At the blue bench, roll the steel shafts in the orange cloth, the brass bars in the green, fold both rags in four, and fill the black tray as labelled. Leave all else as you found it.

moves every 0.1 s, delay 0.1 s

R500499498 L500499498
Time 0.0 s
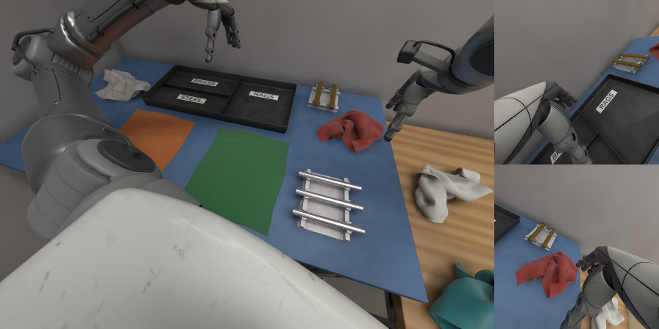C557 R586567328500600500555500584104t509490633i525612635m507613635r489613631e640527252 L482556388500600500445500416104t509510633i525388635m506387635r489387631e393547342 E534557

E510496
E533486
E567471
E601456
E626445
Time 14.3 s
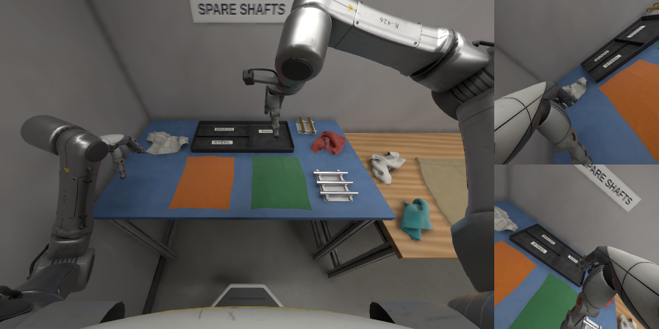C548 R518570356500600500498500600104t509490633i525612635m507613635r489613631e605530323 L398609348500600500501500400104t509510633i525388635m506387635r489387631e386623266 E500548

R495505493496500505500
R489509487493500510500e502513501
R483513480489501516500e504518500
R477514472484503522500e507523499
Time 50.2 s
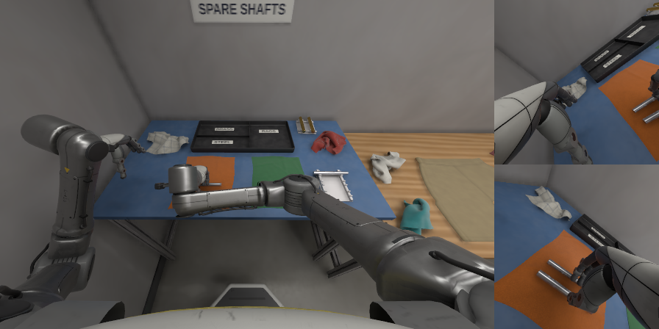C548 R451644346500600500497500600022t515532634i525569635m506570635r489571632e541605315 L398609348500600500501500400104t509510633i525388635m506387635r489387631e387623266 E500548

R513497501t499496500i500504500m500504500r500504500e510497504
R523495503
R533493505
R542492507
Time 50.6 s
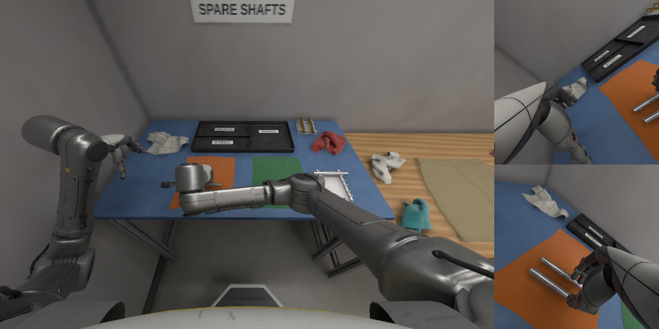C548 R458643347500600500497500600029t515528634i525573635m506574635r489574632e545605316 L398609348500600500501500400104t509510633i525388635m506387635r489387631e387623266 E500548

R547491508e542499505
R550491509e545496504
R551491509e546495502
R551492508e546496498
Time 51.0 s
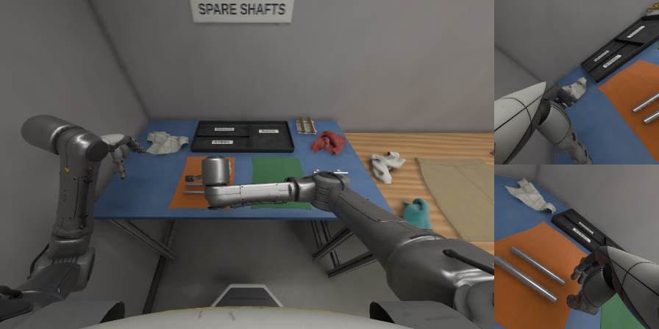C548 R479639351499600500497500600030t515528634i525573635m506574635r489575632e567605317 L398609348500600500501500400104t509510633i525388635m506387635r489387631e387623266 E500548

R551494507e546495496
R551496507e546494493
R552498507e546494490
R551499507e546493488
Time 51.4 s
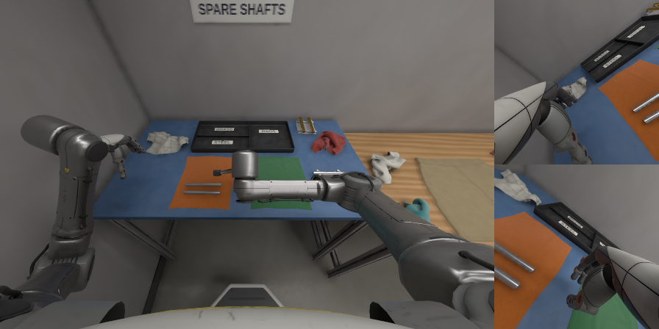C548 R499638355500600500497500600030t515528634i525573635m506574635r489575632e587603315 L398609348500600500501500400104t509510633i525388635m506387635r489387631e387623266 E500548

R552499507e545492486
R552499507500501500500e544490484
R551499507e543489482
R551499507e542486481
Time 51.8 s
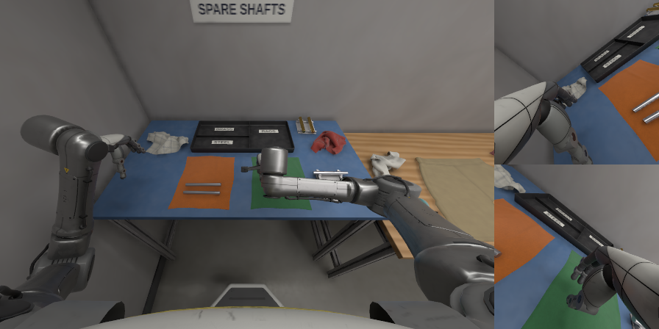C548 R520637358500600500498500600030t515528634i525573635m506574635r489575632e606599308 L398609348500600500501500400104t509510633i525388635m506387635r489387631e386623266 E500548

R552499507
R552499507
R551500507500501500500
R551499507
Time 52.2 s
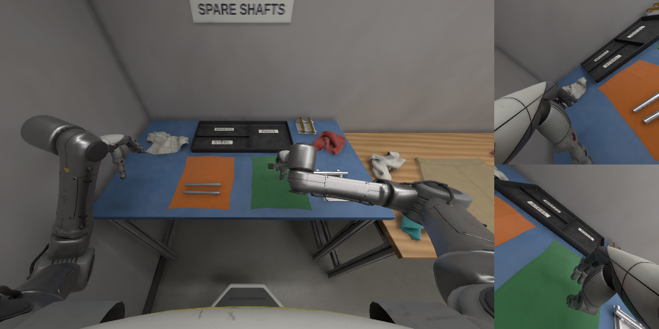C548 R538637362500600500498500600030t515528634i525573635m506574635r489575632e619595301 L398609348500600500501500400104t509510633i525388635m506387635r489387631e386623266 E500548

R552499507e533479476
R552499507e530477477
R551499506e528476477
R551499506e524479477
